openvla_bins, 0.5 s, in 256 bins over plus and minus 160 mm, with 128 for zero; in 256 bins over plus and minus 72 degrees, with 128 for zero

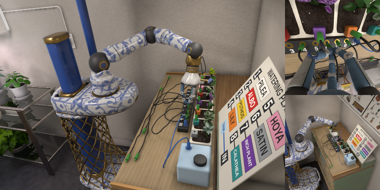R 231 30 1028, -4 95 32, -73 19 -66, 0, tips 0 -8 146, 5 2 148, -8 3 149. Base. Camera 661, -11 -86 -50

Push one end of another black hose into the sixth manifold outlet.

126 134 132 128 128 128 0 128 128 128 128 128 128 128 128 128 128 128 128
